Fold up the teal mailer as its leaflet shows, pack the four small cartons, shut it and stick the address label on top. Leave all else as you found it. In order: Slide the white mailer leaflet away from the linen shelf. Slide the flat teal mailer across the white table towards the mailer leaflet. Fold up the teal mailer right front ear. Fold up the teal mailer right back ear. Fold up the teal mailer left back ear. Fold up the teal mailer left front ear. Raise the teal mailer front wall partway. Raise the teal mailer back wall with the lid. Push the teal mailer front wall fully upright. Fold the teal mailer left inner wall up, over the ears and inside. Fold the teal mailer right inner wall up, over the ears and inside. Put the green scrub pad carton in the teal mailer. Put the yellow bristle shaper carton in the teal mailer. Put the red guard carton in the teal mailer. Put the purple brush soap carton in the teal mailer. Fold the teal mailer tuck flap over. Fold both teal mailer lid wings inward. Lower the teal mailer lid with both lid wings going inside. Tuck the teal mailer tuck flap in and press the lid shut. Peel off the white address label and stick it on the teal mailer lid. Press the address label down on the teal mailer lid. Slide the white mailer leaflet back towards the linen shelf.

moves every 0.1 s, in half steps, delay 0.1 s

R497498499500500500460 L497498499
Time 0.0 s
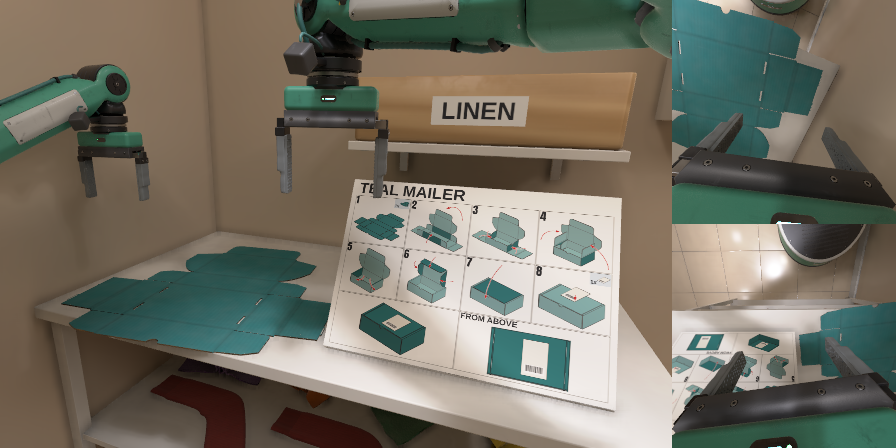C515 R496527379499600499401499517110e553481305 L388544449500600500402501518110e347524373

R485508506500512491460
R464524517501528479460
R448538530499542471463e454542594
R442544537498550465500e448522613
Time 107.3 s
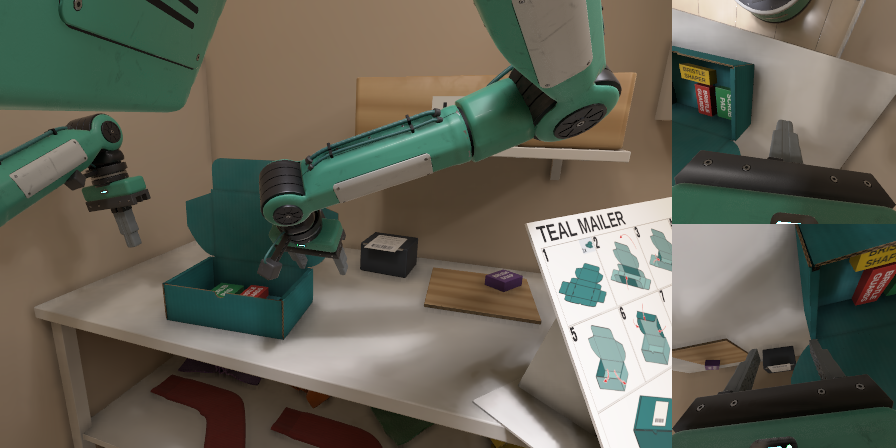C515 R500569421524574563407500536069e571491374 L399566440522597503406521526000e370541351

R624504475500520500500e573470436
R625512492499528498500e557474445
R625522513499534498500e540480459
R618528532500536500500e526486474
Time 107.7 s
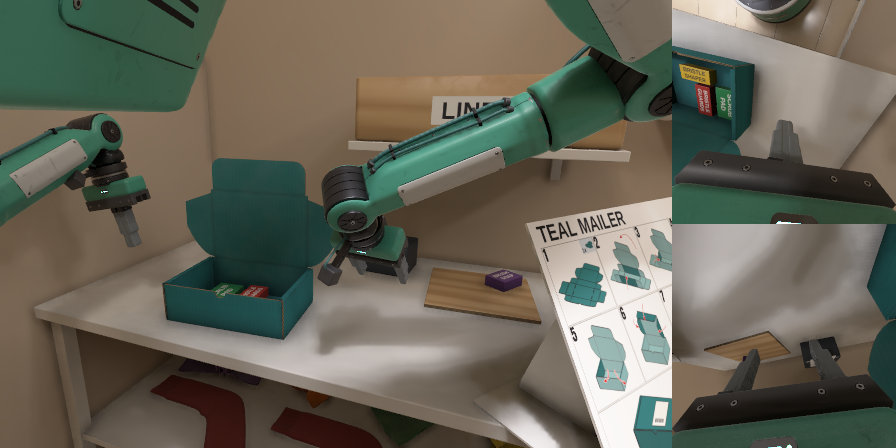C515 R526572419535574557415500553069e584485362 L399566439522597503406521526000e370540351

R616532545500536500500e514492485
R611532550500536500500e505498494
R607534558500534500500e495502506
R599536564500530500500e484510517
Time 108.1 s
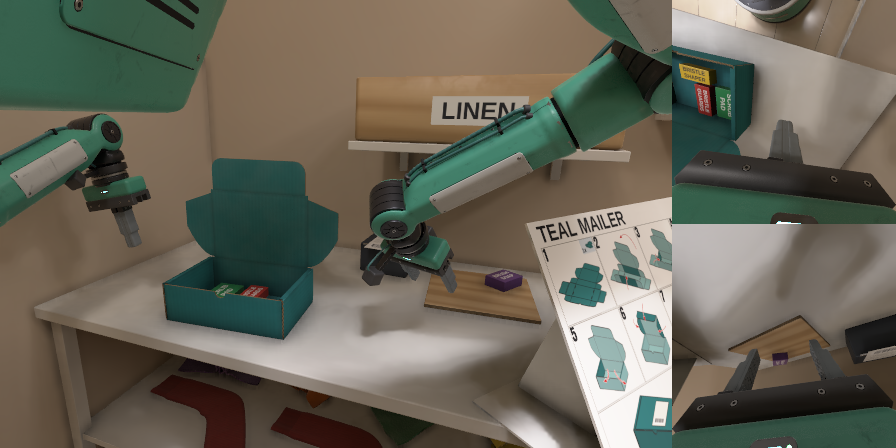C515 R551580430549575545432500573069e586484360 L399566440522597503406521526000e370540351

R593534574502524499500e478514523
R592530579502518499500e475514526
R591526575500510500500e476512526
R594518570e480510523
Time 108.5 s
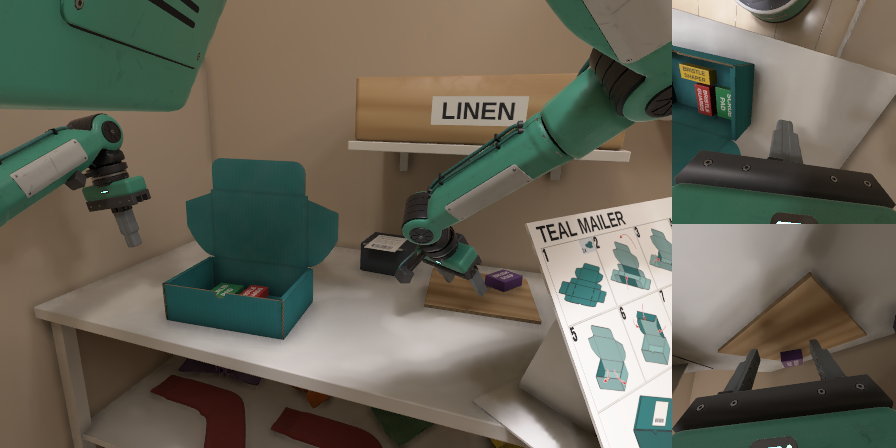C515 R571587447555574538443500582069e582487365 L399566440522597503406521526000e370540351

R580510558
R561502542
R534498523
R511496509
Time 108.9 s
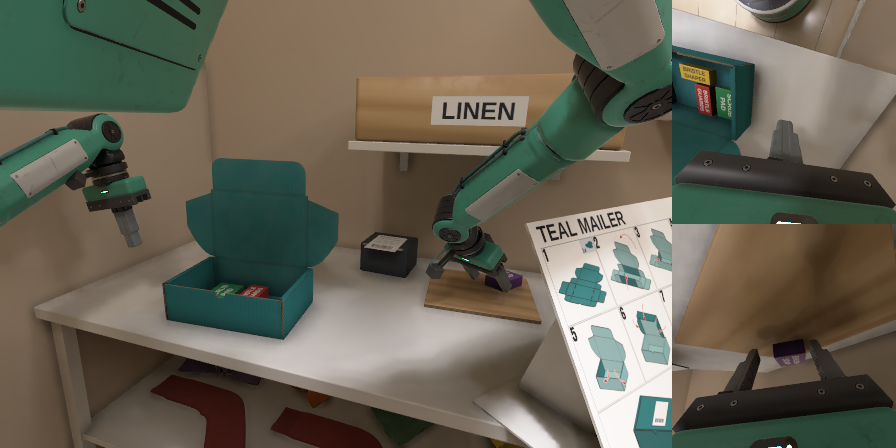C515 R585589456555575538443500582069e580488367 L399566440522597503406521526000e370540351

hold
hold
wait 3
R497496497
hold
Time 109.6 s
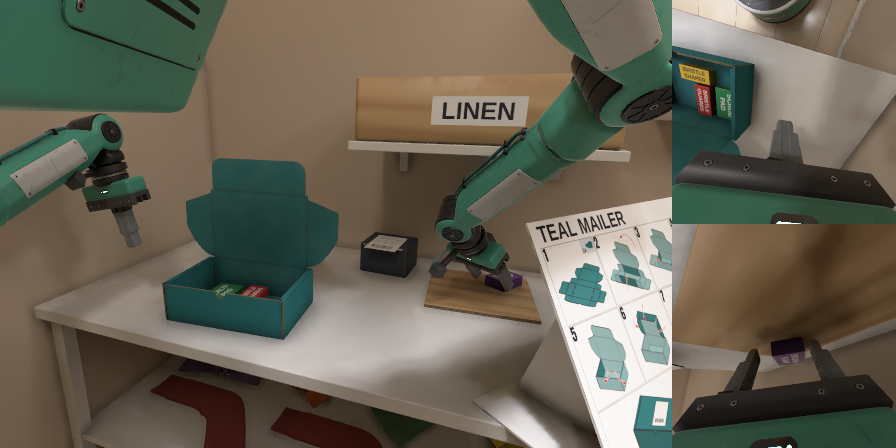C515 R585589457554574539443500582069e580488367 L399566440522597503406521526000e370540351

hold
hold
R511498509500500500497
R525498520
R535500527
